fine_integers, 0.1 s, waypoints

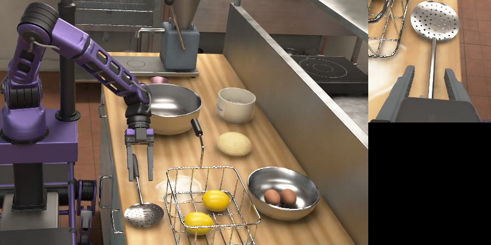R 371 339 39, 70 -1 -71, 0 -100 1, 44. Camera 1571 133 893, -85 22 -48, 20 97 10
37097,33922,3857,28943,122,11891,4400

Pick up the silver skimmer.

38716,33349,3846,29006,393,11915,4400
